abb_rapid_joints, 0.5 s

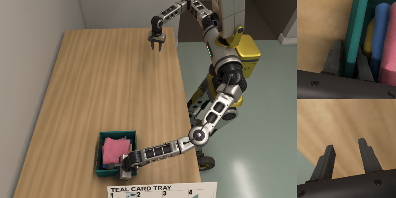R joints 69 81 -77 121 84 -85 -29, 345 -346 132, 0 0 -100, 93 -36 -1, 40. L joints 58 47 -63 44 79 -47 -11, 616 471 24, 50 -2 -87, -3 -100 0, 19. Torso joints 434. Base. Camera 484 864 1128, -4 -61 -79, -100 7 0
T_ROB_R: MoveAbsJ [68.8,81.2,-76.8,120.8,83.5,-85.2,-29.2], vmax, fine, tool0;
T_ROB_R: g_MoveTo 39.9;
T_ROB_L: MoveAbsJ [57.7,46.7,-63.1,43.8,78.8,-46.7,-10.5], vmax, fine, tool0;
T_ROB_L: g_MoveTo 19.4;
Set_torso [433.7];
Set_base [0.0,0.0,0.0];

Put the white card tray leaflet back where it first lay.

T_ROB_R: MoveAbsJ [68.7,81.2,-76.8,120.8,83.5,-85.1,-29.2], vmax, fine, tool0;
T_ROB_L: MoveAbsJ [60.1,52.6,-62.3,54.2,76.3,-51.6,-4.5], vmax, fine, tool0;
Set_base [-0.2,-0.1,0.0];
